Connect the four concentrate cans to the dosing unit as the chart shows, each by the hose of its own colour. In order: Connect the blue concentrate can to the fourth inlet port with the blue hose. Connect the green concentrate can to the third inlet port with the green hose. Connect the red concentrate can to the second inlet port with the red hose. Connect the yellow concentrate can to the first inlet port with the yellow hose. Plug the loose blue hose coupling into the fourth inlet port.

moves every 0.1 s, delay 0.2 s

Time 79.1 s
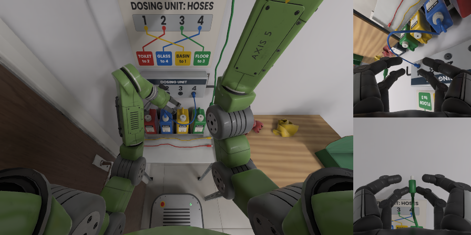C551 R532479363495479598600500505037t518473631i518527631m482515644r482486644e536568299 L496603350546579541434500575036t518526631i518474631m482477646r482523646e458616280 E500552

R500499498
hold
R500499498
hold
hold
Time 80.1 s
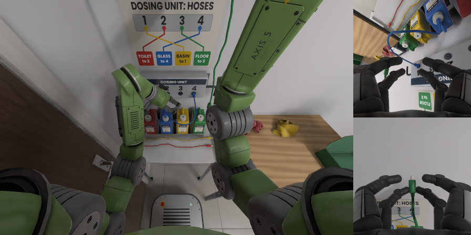C551 R532479363495479598600500505037t518473631i518527631m482515644r482486644e536569299 L496603350546579541434500575036t518526631i518474631m482477646r482523646e458616280 E500552

hold
hold
hold
hold
hold
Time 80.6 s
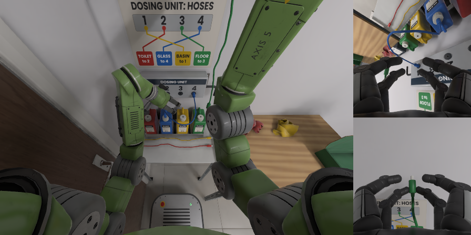C551 R532479363495479598600500505037t518473631i518527631m482515644r482486644e536569299 L496603350546579541434500575036t518526631i518474631m482477646r482523646e458616280 E500552

hold
hold
hold
hold
hold
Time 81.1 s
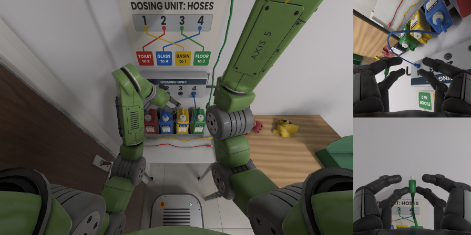C551 R532479363495479598600500505037t518473631i518527631m482515644r482486644e536569299 L496603350546579541434500575036t518526631i518474631m482477646r482523646e458616280 E500552

hold
hold
hold
hold
hold
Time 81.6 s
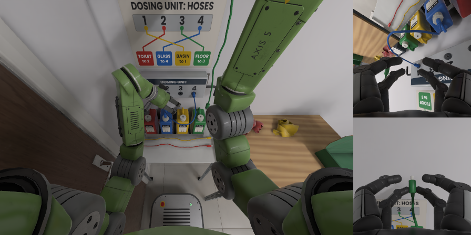C551 R532479363495479598600500505037t518473631i518527631m482515644r482486644e536569299 L496603350546579541434500575036t518526631i518474631m482477646r482523646e458616280 E500552

hold
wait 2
R502499499 L510501498500501500500
R504499500 L521503497501502500500
R506500502 L532505497501504499500
R507500503 L539506497501505499500
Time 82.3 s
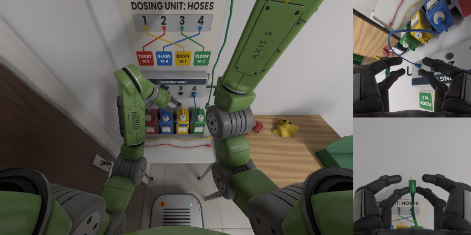C551 R533478363495479598600500505037t518473631i518527631m482515644r482486644e536568299 L498604350546579540434500575036t518526631i518474631m482477646r482523646e459616280 E500552

R508499504 L543507497500505499500
R507499503 L542507496500505499500
R506499502 L537506496501505499500
R505499501500500500500 L530504497501504499500
R503499500 L524503497501503499500
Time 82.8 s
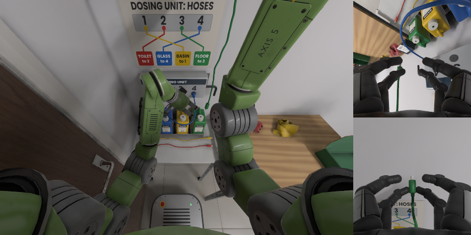C551 R536479366495479598600500505037t518473631i518527631m482515644r482486644e539568301 L518607348550578537441500581036t518526631i518474631m482477646r482523646e467620283 E500552

R502499500 L519503497500503499500
R501499500 L515502497
R501499500 L512501498500502500500
R501500500 L509501499
L507501499501501500500
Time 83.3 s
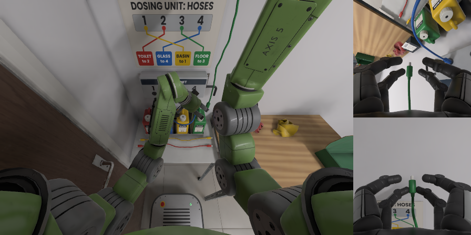C551 R538479367495479598600500505037t518473631i518527631m482515644r482486644e541568301 L529609348553578534445501583036t518526631i518474631m482477646r482523646e473621284 E500552

hold
hold
hold
hold
hold
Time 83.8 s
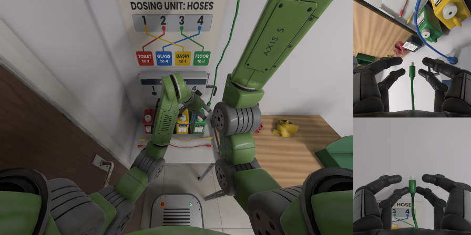C551 R538479367495479598600500505037t518473631i518527631m482515644r482486644e541568302 L532610348553578534446500584036t518526631i518474631m482477646r482523646e474621284 E500552

hold
L499499498
Le493491489
hold
hold
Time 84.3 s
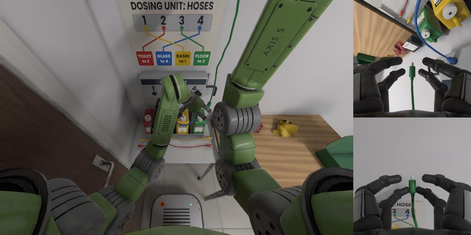C551 R538479367495479598600500505037t518473631i518527631m482515644r482486644e541568302 L532610347553578534446500584036t518526631i518474631m482477646r482523646e474621284 E500552

hold
hold
hold
hold
hold
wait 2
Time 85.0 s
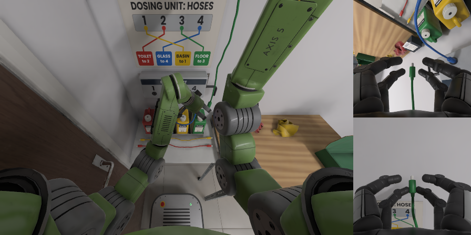C551 R538479367495479598600500505037t518473631i518527631m482515644r482486644e541568302 L532610347553578534446500584036t518526631i518474631m482477646r482523646e474621284 E500552

hold
hold
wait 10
L505499503499500502500
L511498508498500505500
R500499499 L513498509498500505500
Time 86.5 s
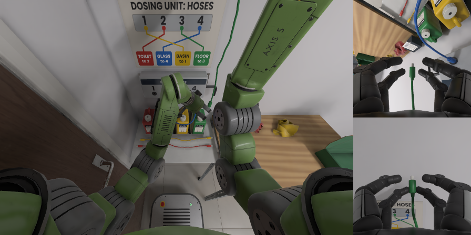C551 R538479367495479598600500505037t518473631i518527631m482515644r482486644e541568302 L532610347553578534446500584036t518526631i518474631m482477646r482523646e474621284 E500552

L512499508499500503500
L510500506
L507500504
L503499501
hold
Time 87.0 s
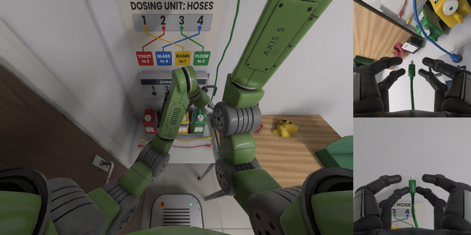C551 R538479367495479598600500505037t518473631i518527631m482515644r482486644e541568301 L537610352548582532446499584036t518526631i518474631m482477646r482523646e479616288 E500552

hold
hold
hold
hold
hold
hold
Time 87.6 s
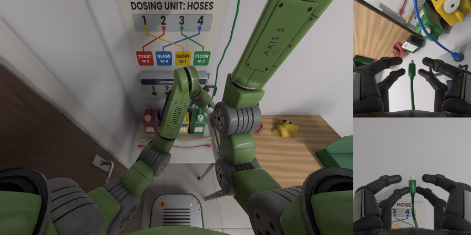C551 R538479367495479598600500505037t518473631i518527631m482515644r482486644e541568302 L538610352548582532446499584036t518526631i518474631m482477646r482523646e480615288 E500552

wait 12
L501500500
L503500501501500499500
hold
L500499500501500499500
hold
hold
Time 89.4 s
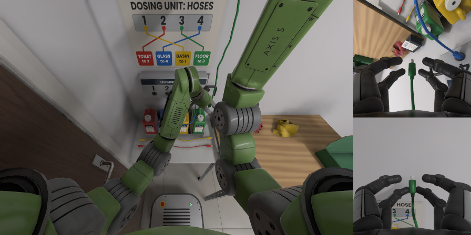C551 R538479367495479598600500505037t518473631i518527631m482515644r482486644e541568302 L539610353549581533446498584036t518526631i518474631m482477646r482523646e480616289 E500552

Lm500502500r500499500
Lm500514498r500486498
Lm500519493r500481493
Lm500519493r500481493
Lm500518492r500482492
Lm500518492r500482492
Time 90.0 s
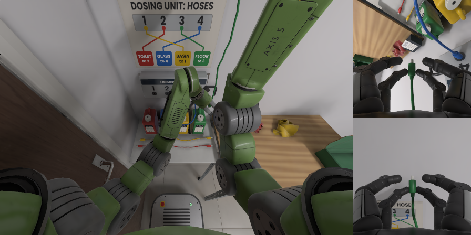C551 R538479367495479598600500505037t518473631i518527631m482515644r482486644e541568302 L539610353549581533446499584036t518526631i518474631m482485645r482515645e480616289 E500552

hold
hold
hold
hold
R500501499500500501500 L499500499501501501500
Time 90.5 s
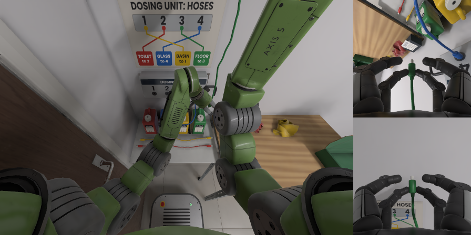C551 R538479367495479598600500505037t518473631i518527631m482515644r482486644e541568302 L539610353549581533446499584037t518527631i518474631m482486644r482514645e480616289 E500552

R503509502499501508500 L494502502504503503500
R506518505499501515500 L488504506508506506500
R507523506499502519500 L485504508511508507500
R508525506499502520500 L485504508511508508500
R508525506499502520500 L485504507511508508500
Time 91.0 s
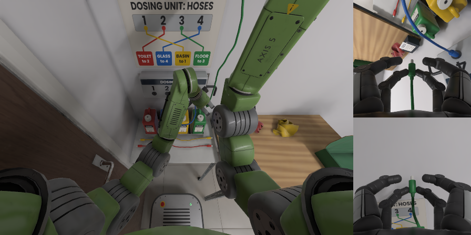C551 R540484369499480598599514504037t518473631i518527631m482515644r482486644e541572302 L536611355547581536451489587037t518527631i518474631m482486644r482514645e479617288 E500552

R508525505499501520500 L485504507511508509500
R507526504499501520500 L486503507511508509500
R508526504499502520500 L486502506510507509500
R507527504499502519500 L486502506510507509500
R507526503499502519500 L486502506510507510500
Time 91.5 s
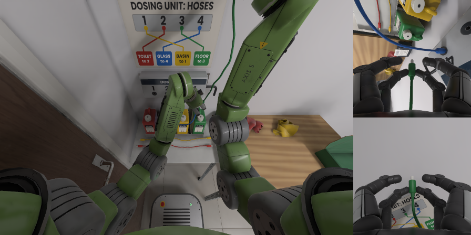C551 R545497372508482598588548502037t518473631i518527631m482515644r482486644e541583301 L529613360541579545468466588037t518527631i518474631m482486644r482514644e476619286 E500552

R506527503499502520500 L486502505510508510500
R506527502499502520500 L487501505510508510500
R506528502499502520500 L487500505510507510500
R506527501500502520500 L487499504510507510500
R506528501500503520500 L486499503509507511500
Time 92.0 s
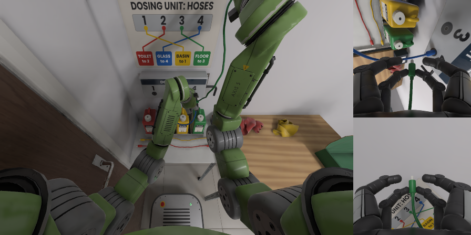C551 R549512374516488598566575499037t518473631i518527631m482515644r482486644e541594299 L522615364534577554487447584037t518527631i518474631m482486644r482514644e474621283 E500552

R506528501499503520500 L486499503509507511500
R505528501499502520500 L486497503509507511500
R505528500499502520500 L486497503509507511500
R505529499499503520500 L486496502508507511500
R505528499499503519500 L486496501507508511500
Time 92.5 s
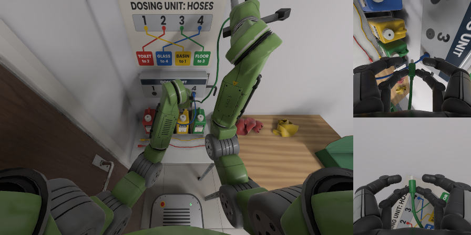C551 R552527375523495597535594497037t518473631i518527631m482515644r482486644e541603296 L515614366527573562509434574037t518527631i518474631m482486644r482514644e472623281 E500552

R504529499499503519500 L486494501507508510500
R504529499499503520500 L485494501507507510500
R503530499499503520500 L485494500507507510500
R503529499499503520500 L486494500507507511500
R503530498498504520500 L486493500506507511500
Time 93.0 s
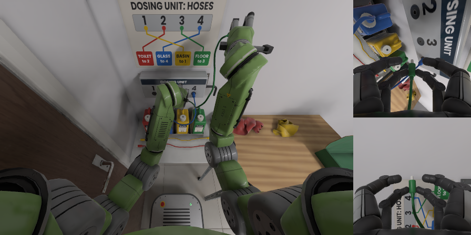C551 R555542376527505596500600495037t518473631i518527631m482515644r482486644e541612293 L508612368523569568531428562037t518527631i518474631m482486644r482514644e469624278 E500552

R503529498499504520500 L487493499506507511500
R501530498499503520500 L488493499506507511500
R500529498499503519500 L490494499506507512500
R498529498499503519500 L492494500506507512500
R497528498500503520500 L493494500506507512500
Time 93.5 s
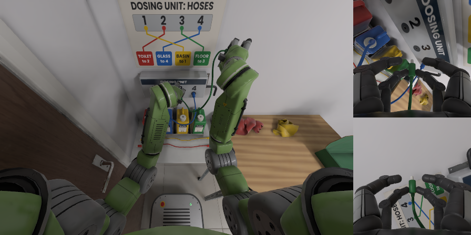C551 R557558375529516594465593495037t518473631i518527631m482515644r482486644e543619288 L501608368519566573553430549037t518527631i518474631m482486644r482514644e467624276 E500552

R496528498500503520500 L495493500506507513500
R496528498500503520500 L497494501507507513500
R494528498501502520500 L499495501507507513500
R493528498501502520500 L500495501506507514500
R494526497501501520500 L501494501506507514500
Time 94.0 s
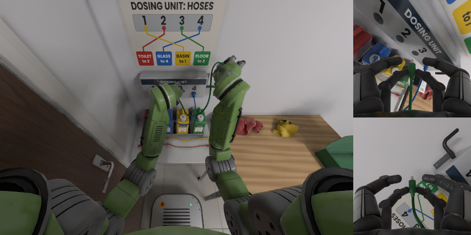C551 R555574375526526593434575498037t518473631i518527631m482515644r482486644e543626283 L499606369514561578573440533037t518527631i518474631m482486644r482514644e466624275 E500552

R495526497500501520500 L503494502506507514500
R496525496500501520500 L505494502507507514500
R495525496501501520500 L506494501507507514500
R494525495501501520500 L506494501506507513500
R494524495500501519500 L507494501506507513500
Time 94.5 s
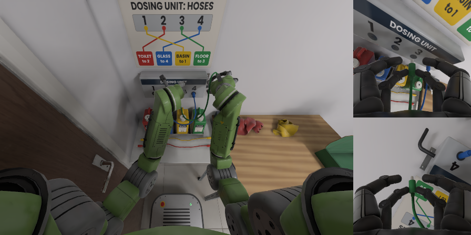C551 R552588374518532593412547501037t518473631i518527631m482515644r482486644e545633277 L500603371510555583589458517037t518527631i518474631m482486644r482514644e467624273 E500552

R494524494499501519500 L507495501506506513500
R494525494498502520500 L507497501505506513500
R494527493497502520500 L507498501504506513500
R494529493495502519500 L507501501503506512500
R494536495491502514500 L505512502499505509500
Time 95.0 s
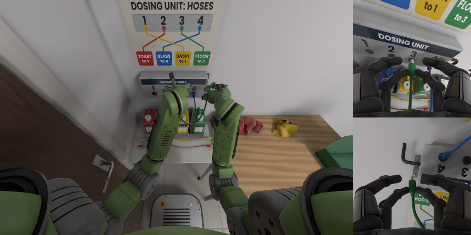C551 R549601372508537592401514503037t518473631i518527631m482515644r482486644e547639269 L504601372508549587598479503037t518527631i518474631m482486644r482514644e469625272 E500552

R494544498486502509500 L503522503494503505500
R495551502483501504500 L501526504492502502500
R496553504481500501500 L500523505492501501500
R495551503481500500500 L499520504493500500500
R492545501482500500500 L499516503494500500500
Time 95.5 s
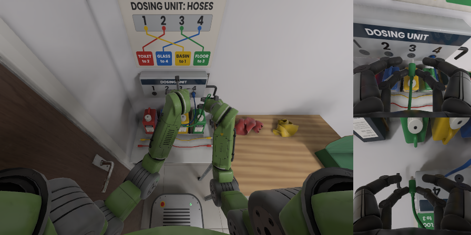C551 R546624371503557582400496506037t518473631i518527631m482515644r482486644e548642265 L506609374507555583600491497037t518527631i518474631m482486644r482514644e469625273 E500552

R490537498485500500500 L500513502495500500500
R490528497489500500500 L500509501496500500500
R493516497493500500500 L499505500
hold
hold
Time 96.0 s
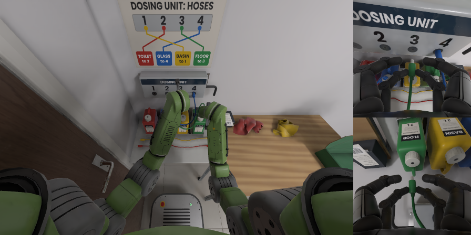C551 R542644371503576565400498507037t518473631i518527631m482515644r482486644e547641267 L506617376507563578600491498037t518527631i518474631m482486644r482514644e469624275 E500552

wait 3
R499499500
hold
hold
R500499499
hold
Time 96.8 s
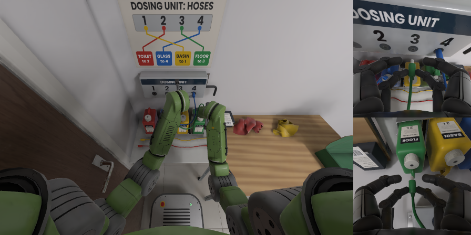C551 R542645371503577564400498507037t518473631i518527631m482515644r482486644e547641268 L506617376507563578600491498037t518527631i518474631m482486644r482514644e469624275 E500552

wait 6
R500504498500499500500 L501500505500499499500
R500509497499498500500 L501501511500498498500
R500512498499498500500 L501501513500498498500
R500511498 L500500512500499498500
R500509498500499500500 L500500509
R499507498 L500500507
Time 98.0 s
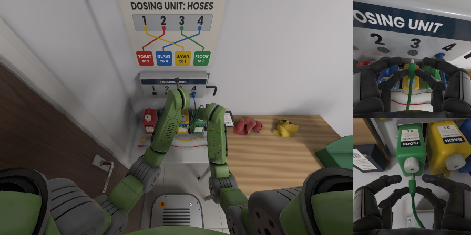C551 R542648371501578563400498504037t518473631i518527631m482515644r482486644e547642267 L506618380507563578599489501037t518527631i518474631m482486644r482514644e470624277 E500552

hold
hold
hold
L499499499
hold
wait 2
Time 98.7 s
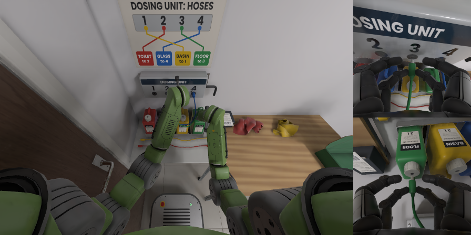C551 R542651370501578563400498504037t518473631i518527631m482515644r482486644e547643265 L506618383507563578599488501037t518527631i518474631m482486644r482514644e471623280 E500552

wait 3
R499501498 L500499500501499499500
R499502498500500501500 L500499501
R499503498 L500499502
R500503499500500500500 L499499503
R500504499 L499499504
R499504499 L499499504
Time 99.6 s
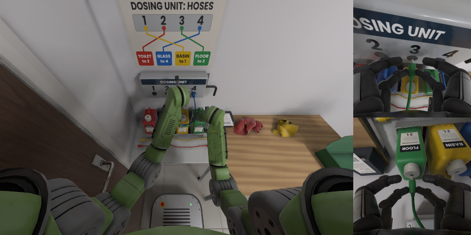C551 R542652370500578563400497504037t518473631i518527631m482515644r482486644e548643265 L507618384507562578599487501037t518527631i518474631m482486644r482514644e471623280 E500552

R499505499 L499499504
R499505499 L499499504
hold
L500499502
hold
